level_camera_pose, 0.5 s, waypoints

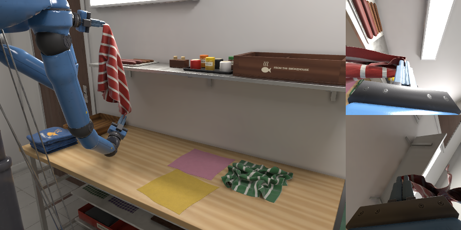R -291 493 1516, 21 -49 84, -86 -51 -8, 6. L -359 -19 1490, 75 13 65, 24 -97 -9, 3. Base. Camera 724, -1 30 95, 100 2 0
R427623629521451584414449492006 L410495622575513565524403491003 B500500500

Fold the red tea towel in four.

R428623628522451584415447492007 L410495623575513565525404491000
